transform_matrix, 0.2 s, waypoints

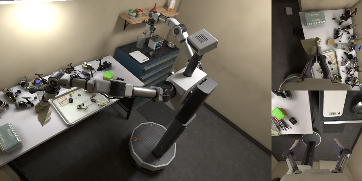R 674 -240 1204, -4 5 -100, -1 -100 -5, 93. L 494 873 1111, 29 37 -88, 95 -24 21, 2. Camera -225 1028 1940, 40 -60 -70, -69 -70 21
right matrix: 0.999 -0.015 -0.043 0.674 -0.013 -0.999 0.051 -0.240 -0.044 -0.050 -0.998 1.204; gripper: 0.093
left matrix: 0.134 0.949 0.286 0.494 0.898 -0.239 0.370 0.873 0.419 0.207 -0.884 1.111; gripper: 0.002

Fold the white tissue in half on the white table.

right matrix: 0.994 -0.038 -0.104 0.663 -0.023 -0.989 0.146 -0.228 -0.109 -0.143 -0.984 1.180; gripper: 0.091
left matrix: -0.022 0.937 0.349 0.516 0.949 -0.090 0.301 0.817 0.313 0.338 -0.888 1.112; gripper: 0.000
